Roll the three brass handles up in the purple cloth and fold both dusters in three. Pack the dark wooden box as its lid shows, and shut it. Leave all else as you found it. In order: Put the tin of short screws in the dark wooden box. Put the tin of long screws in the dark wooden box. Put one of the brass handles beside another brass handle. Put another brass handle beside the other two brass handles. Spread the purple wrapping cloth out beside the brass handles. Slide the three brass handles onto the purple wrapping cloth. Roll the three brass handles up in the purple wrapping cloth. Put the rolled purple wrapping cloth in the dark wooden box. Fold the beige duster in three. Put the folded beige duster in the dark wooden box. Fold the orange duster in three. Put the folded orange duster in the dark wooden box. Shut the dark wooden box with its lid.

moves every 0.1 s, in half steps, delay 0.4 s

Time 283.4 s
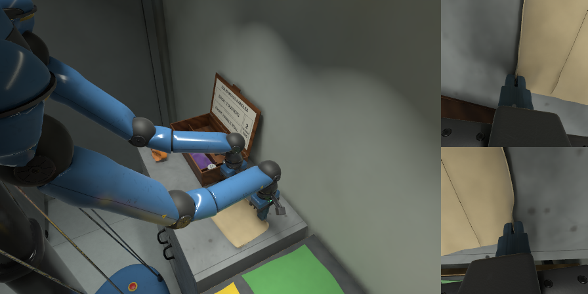C541 R537710399501600500581499558002e469643355 L511710435502600500419502442002e431637426

R479488486504500495500 L479490486504500495500
R478492483505500491500 L478492483504500493500
R476494483507500492500 L476492483507500492500
R474494482507500492500 L474492482507500492500
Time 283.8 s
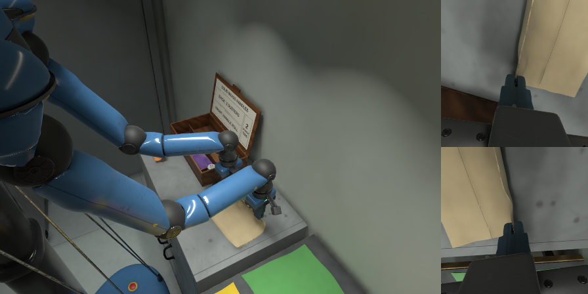C541 R533705396504600503581495558002e463648350 L507705432505600503419506442002e424643424

R475494480507500492500 L473496479507500492500
R475496480507500490500 L474498482507500492500
R476502483507500490500 L474502482507500492500
R476508483507500490500 L474508482507500490500
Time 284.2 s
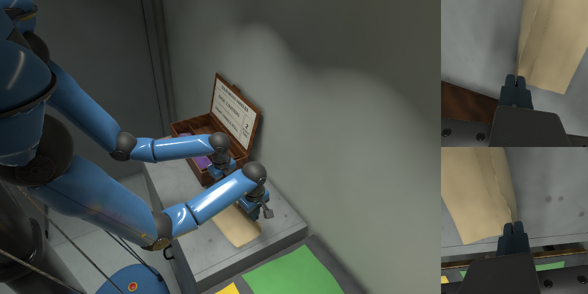C541 R528703393510599507581488558002e454652344 L502703428511599507419513443002e415648422

R474512482507500490500 L474512482507500490500
R472516481507500490500 L474516482507500490500
R476518483507500490500 L476518483507500490500
R478520483507500490500 L478520483507500490500
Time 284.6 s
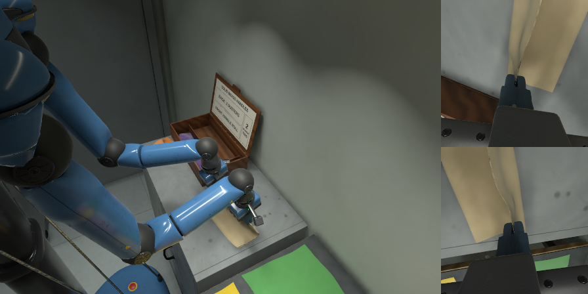C541 R522703388517598512580479557002e444656338 L496703424518598512420521443002e405652419

R479520486507500492500 L482520484507500492500
R483518487506500493500 L481520486506500493500
R485520487504500493500 L482520489504500493500
R484522489504500493500 L486520490504500493500
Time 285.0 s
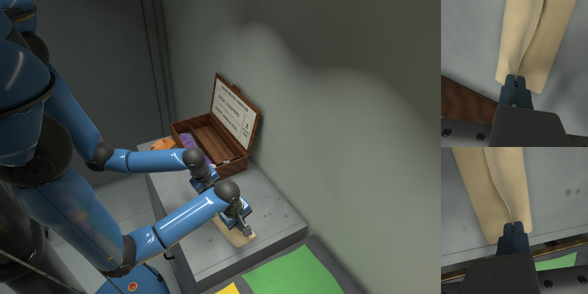C541 R516706385525595518578469555002e433658331 L491707420525595517422531445002e395655418

R486522492504500493500 L486522490504500493500
R490520493504500493500 L488520492504500495500
R493512496 L493512496
L499504498501500498500
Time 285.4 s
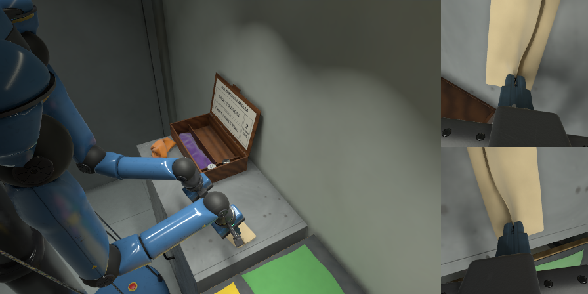C541 R513711381530593521576463554002e426658326 L487711417531593521425537446002e389656418

hold
hold
R498500499500500500514 L498498499500500500507
R497498497 L496498499500500500514
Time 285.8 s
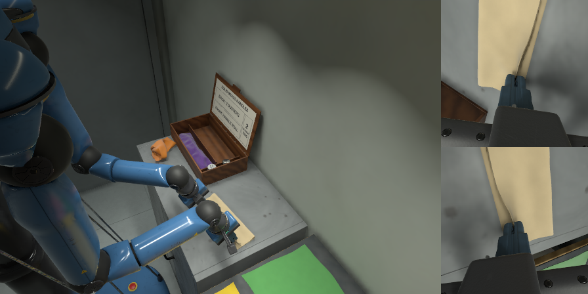C541 R510714380534591523574459553002e423658325 L485714415534591524426541447002e387657418

R497498497 L494498498
R495496496502502501518 L495496496499498502518
R493488496501508502500 L493490496498492501500
R491478495500516506504 L491480495494484500504
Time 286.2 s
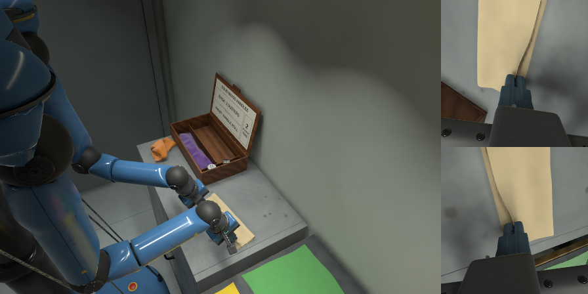C541 R510715380533591523574459553002e423658324 L485715415534591524426542447002e386657418

R489474495502518509500 L489474495491480502500
R491476495502520509500 L491474495491480502500
R497484495501526511500 L496482499491474502500
R502490499500530513503 L499490502489470503500
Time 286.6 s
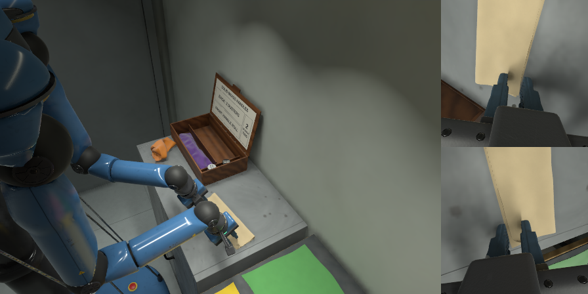C541 R509713379533592522577460549024e422658324 L483713415533592524428540443024e386657418

R506494500502532513500 L503492505487468502500
R509496498502532513500 L504494507487466502504
R511496499502532513500 L505496510487466502500
R513496500500532513503 L507494510487468502505
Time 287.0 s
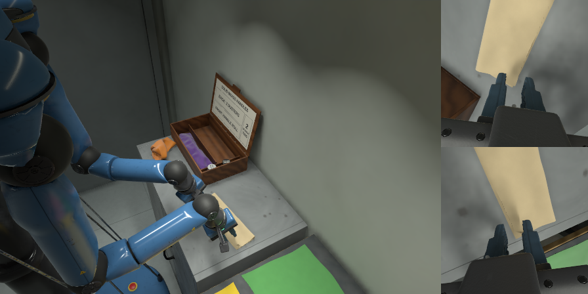C541 R508708378530594518588466534027e424658325 L482708414527594523440535428024e388657418

R515496500500532513500 L507496512487468502500
R515496500502532513500 L509496513487468502500
R515496500502534513500 L508496515487468502500
R515498500502534513500 L507498512487468502503
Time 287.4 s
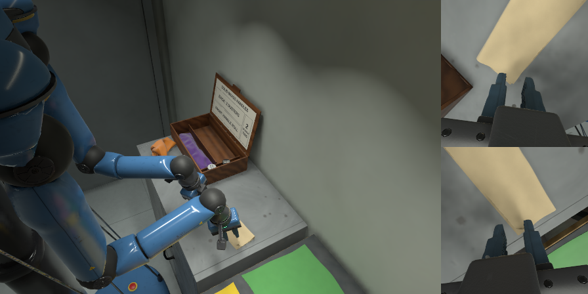C541 R510707378524596513596475510030e429658329 L483707416520596519460526412028e393656418

R515500500502532513500 L507498510487466502500
R515498500502532513505 L507498510487466500500
R511500499500530513500 L505500510487468500500
R508502500501530511500 L504502507487470502500
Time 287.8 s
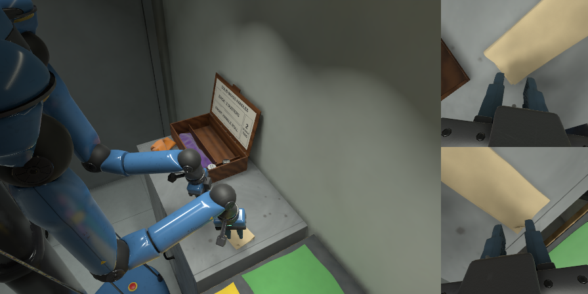C541 R513707378517598509598484485029e436657332 L484706419514598513483515403032e397655419

R510502501503532511500 L504502507487470502500
R511502499502532513497 L504504507487468502500
R511504499502530513500 L504504507487468502500
R510506501502530513500 L505506506487470500500
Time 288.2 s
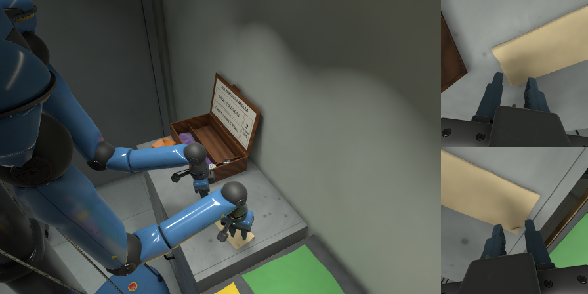C541 R516707378509599507592494461035e442656335 L486706421511599506508505400032e400654420

R510508501500532513507 L504508507487468500500
R511508499501532511500 L504508507489468503500
R509508498503530511500 L505508506489470503500
R508508500503528511500 L503508505487472502500
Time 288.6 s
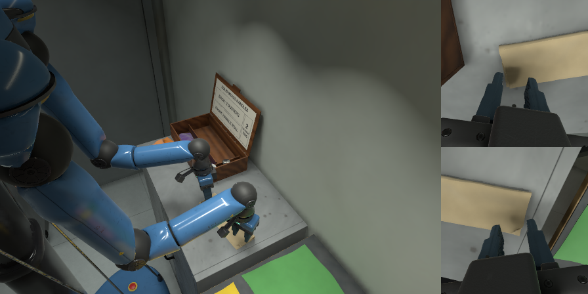C541 R518708378501600508580504440031e447655337 L487707422508600498532496405032e402653422

R506504500500518506500 L503504503492482500500
R502502501 L501502502498494499500
hold
hold
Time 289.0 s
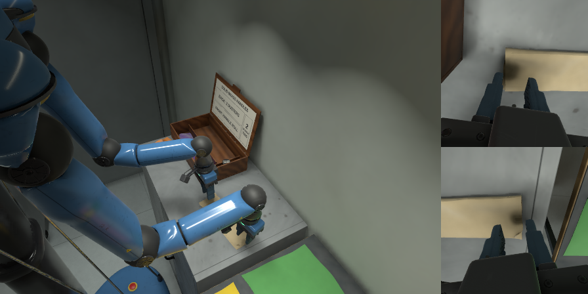C541 R521710378494599510563511423031e452654339 L488709424508599491554488416032e404653423

hold
hold
R499510502502500501500 L499508498
R499520502 L497518497498500499500
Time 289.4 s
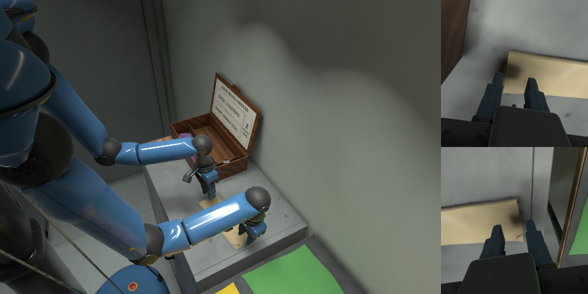C541 R521710378493599510558512420031e453654339 L488710424508599489558486420032e404653423

R499522502501500502500 L494522498
R501520502503500503500 L494522498499500498500
R501522502 L495522496497500497500
R501522502502500501500 L495520496
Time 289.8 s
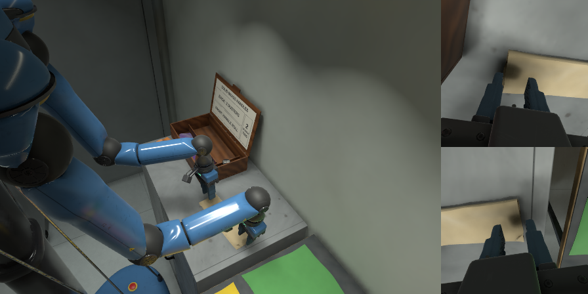C541 R521712378493599511558513420031e453654339 L488711424508599489558486420032e403653423

R499512502 L496512499
hold
hold
hold
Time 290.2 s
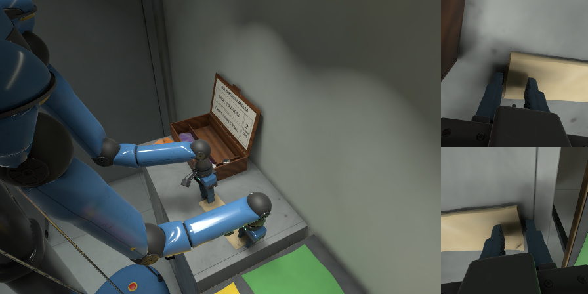C541 R521717379491599512558515420031e454653339 L487716424510599487558484420032e402653423

L500500500
L500502500
R500504500
L501502498
R498504499500500500495 L502502499500500500494
hold
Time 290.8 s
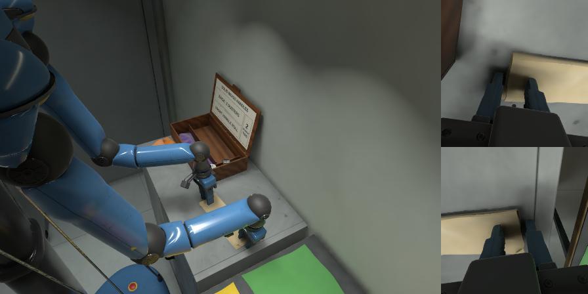C541 R522718379491599513558516420031e454653339 L487717424510599487558484420032e401653423

R498504501502500501490 L503502497500500500489
R497504503 L504502495
R494504505499500502484 L504500495501500498493
R493502508 L506502495
